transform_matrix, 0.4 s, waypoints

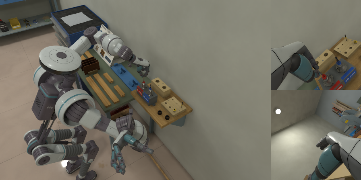R 110 -776 450, 2 -99 16, -97 2 23, 119, tips 21 -14 152, 30 130 154, 6 130 154. L 669 -178 204, 7 -4 -100, -93 36 -8, 0, tips 22 -47 153, 25 -69 155, 8 -55 79. Camera -142 -1095 1217, 45 57 -69, 78 -63 -1
right matrix: 0.227 -0.974 0.021 0.110 0.159 0.016 -0.987 -0.776 0.961 0.227 0.159 0.450; gripper: 0.119; thumb: 0.021 -0.014 0.152; index: 0.030 0.130 0.154; middle: 0.006 0.130 0.154
left matrix: -0.365 -0.928 0.074 0.669 -0.931 0.363 -0.036 -0.178 0.006 -0.082 -0.997 0.204; gripper: 0.000; thumb: 0.022 -0.047 0.153; index: 0.025 -0.069 0.155; middle: 0.008 -0.055 0.079

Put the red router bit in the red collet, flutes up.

right matrix: 0.226 -0.974 0.021 0.109 0.159 0.016 -0.987 -0.775 0.961 0.227 0.159 0.450; middle: 0.006 0.130 0.155
left matrix: -0.368 -0.927 0.069 0.669 -0.930 0.367 -0.026 -0.178 -0.001 -0.074 -0.997 0.200; thumb: 0.023 -0.056 0.150; index: 0.026 -0.060 0.152
